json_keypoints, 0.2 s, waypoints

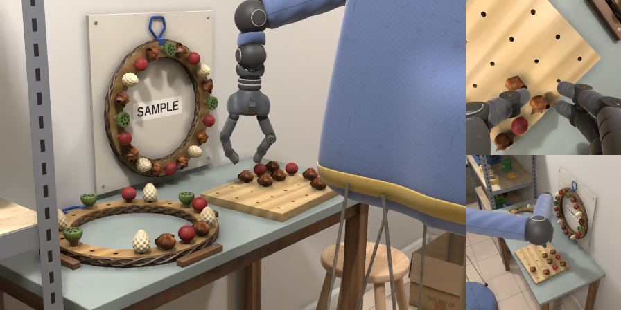R 684 -272 110, 3 3 -100, 73 68 4, 36, tips 0 -30 176, 15 29 178, -15 29 178. Base. Camera -429 1027 546, 65 -72 -25, -75 -67 0
{"arm": {"points": [680.5, -275.3, 230.1, 663.0, -291.3, 109.1, 704.1, -253.1, 111.2], "thumb": [0.0, -30.0, 176.5], "index": [15.2, 28.7, 178.0], "middle": [-15.2, 28.7, 177.9]}, "base": [0.0, 0.0, 0.000]}

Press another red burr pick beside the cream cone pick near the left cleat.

{"arm": {"points": [697.5, -330.0, 228.6, 677.4, -344.5, 107.8, 723.9, -312.4, 109.5], "thumb": [0.0, -30.1, 176.4], "index": [15.2, 28.8, 177.9], "middle": [-15.2, 29.4, 178.5]}}
